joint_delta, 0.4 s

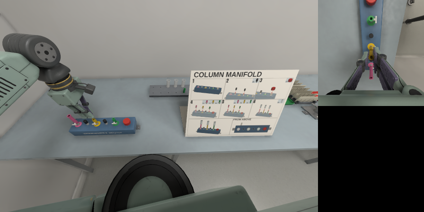R joints -98 106 68 117 65 101 75, 541 230 134, 0 0 -100, -99 15 0, 11. Torso joints 602. Base. Head -10 50. Camera 232 -14 487, 64 -11 -76, -18 -98 0

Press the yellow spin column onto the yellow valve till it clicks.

R499492510509510493497489 B500500500
